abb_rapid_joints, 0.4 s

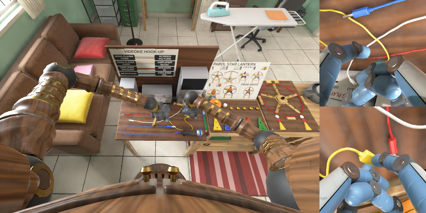R joints 61 41 -109 97 28 -87 110, 577 -237 52, 10 -18 -98, 47 -86 20, 0, tips 0 21 148, 12 -1 179, 0 -24 105, -11 -1 179. L joints 25 72 -131 101 40 -37 41, 549 -46 89, 18 -36 -91, -40 82 -40, 0, tips 0 -21 148, 20 0 179, 0 25 105, -19 0 179. Torso joints 582. Base. Head 0 60. Camera 104 -1 1009, 49 0 -87, 0 -100 0
T_ROB_R: MoveAbsJ [60.6,41.4,-108.8,96.7,28.0,-86.7,110.2], vmax, fine, tool0;
T_ROB_R: g_MoveTo 0.0;
T_ROB_R: Set_thumb [0.0,21.4,148.0];
T_ROB_R: Set_index [11.9,-1.3,179.5];
T_ROB_R: Set_middle [0.0,-24.2,104.8];
T_ROB_R: Set_ring [-11.4,-1.0,179.4];
T_ROB_L: MoveAbsJ [25.4,71.9,-130.9,101.1,40.5,-36.8,40.8], vmax, fine, tool0;
T_ROB_L: g_MoveTo 0.0;
T_ROB_L: Set_thumb [0.0,-21.0,147.8];
T_ROB_L: Set_index [19.9,0.1,179.4];
T_ROB_L: Set_middle [0.0,24.6,105.1];
T_ROB_L: Set_ring [-19.3,-0.3,179.2];
Set_torso [581.5];
Set_base [0.0,0.0,0.0];
Set_head [0.0,60.2];

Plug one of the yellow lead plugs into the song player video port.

T_ROB_R: MoveAbsJ [64.0,36.9,-103.5,91.6,34.4,-83.7,110.9], vmax, fine, tool0;
T_ROB_R: Set_thumb [0.0,28.4,138.3];
T_ROB_R: Set_index [-6.0,-0.7,168.6];
T_ROB_R: Set_middle [0.0,-25.5,112.1];
T_ROB_R: Set_ring [6.6,-1.7,168.4];
T_ROB_L: MoveAbsJ [23.1,72.2,-131.0,101.4,40.7,-36.8,40.8], vmax, fine, tool0;
T_ROB_L: Set_thumb [0.0,-27.9,136.8];
T_ROB_L: Set_index [20.0,0.2,179.3];
T_ROB_L: Set_middle [0.0,25.7,112.3];
T_ROB_L: Set_ring [-19.4,-0.3,179.2];
Set_torso [580.4];
Set_base [0.1,0.0,0.0];
Set_head [0.2,60.2];
